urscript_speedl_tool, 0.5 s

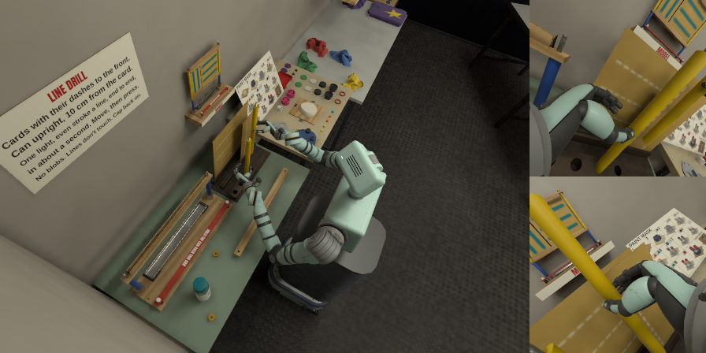R 60 1131 1021, -97 18 -14, -14 0 99, 18, tips 12 23 104, 18 53 105, 3 54 105. L 23 1261 868, 23 18 96, 97 0 -23, 38, tips 12 -14 104, 18 -65 105, 4 -65 105. Base. Camera 1481, 8 84 54, 100 -10 0

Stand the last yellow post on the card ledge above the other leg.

speedl(in_tool([0.000, 0.000, 0.000, 0.00, 0.00, 0.00]), a=5) # right
rq_move(242) # right
set_thumb([0.000, 0.000, 0.000]) # right
set_index([0.000, 0.000, 0.000]) # right
set_middle([0.000, 0.000, 0.000]) # right
speedl(in_tool([0.002, 0.000, 0.013, 0.00, 0.00, 0.00]), a=5) # left
rq_move(133) # left
set_thumb([0.000, 0.000, 0.000]) # left
set_index([0.000, 0.000, 0.000]) # left
set_middle([0.000, 0.000, 0.000]) # left
set_base([0.000, 0.000, 0.000])
